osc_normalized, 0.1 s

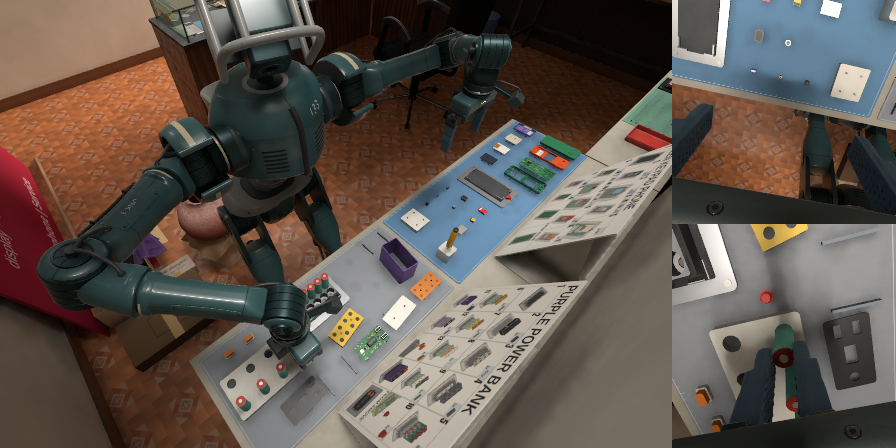R 453 -265 71, 0 1 -100, 100 1 0, 16. L 353 335 234, 0 0 -100, 0 -100 0, 110. Base. Camera 669 -351 778, -46 40 -79, 66 75 0

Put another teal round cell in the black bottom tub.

[0.000, 0.000, 0.037, 0.000, 0.000, 0.000, 0.85, 0.000, 0.000, 0.000, 0.000, 0.000, 0.000, -1.00, 0.000, 0.000, 0.000]
